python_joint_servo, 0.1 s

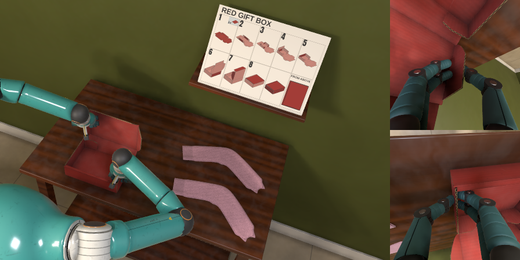R joints 67 52 -46 118 58 -89 -21, 478 -124 47, 24 14 -96, -2 99 14, 0, tips 0 -8 145, 12 6 146, -12 7 146. L joints 121 44 -101 95 69 -73 26, 614 94 136, 51 20 -84, -50 86 -10, 13, tips 0 17 146, 12 -15 146, -12 -12 145. Torso joints 419. Base. Camera -387 -546 1455, 66 12 -74, 32 -94 13
right.servo_j([1.162, 0.908, -0.798, 2.060, 1.014, -1.560, -0.359])
right.gripper.move(0.000)
right.move_thumb(0.000, -0.008, 0.145)
right.move_index(0.012, 0.006, 0.146)
right.move_middle(-0.012, 0.007, 0.146)
left.servo_j([2.119, 0.764, -1.765, 1.660, 1.203, -1.282, 0.456])
left.gripper.move(0.013)
left.move_thumb(0.000, 0.017, 0.146)
left.move_index(0.012, -0.015, 0.146)
left.move_middle(-0.012, -0.012, 0.145)
torso.move(0.419)
base.move(0.000, 0.000, 0.000)

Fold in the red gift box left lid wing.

right.servo_j([1.161, 0.908, -0.797, 2.061, 1.014, -1.560, -0.357])
right.move_thumb(0.000, 0.011, 0.136)
right.move_index(0.012, -0.008, 0.139)
right.move_middle(-0.012, -0.012, 0.137)
left.servo_j([2.115, 0.818, -1.765, 1.695, 1.200, -1.220, 0.294])
left.gripper.move(0.000)
left.move_thumb(0.000, 0.013, 0.145)
left.move_index(0.012, -0.015, 0.147)
left.move_middle(-0.012, -0.009, 0.144)
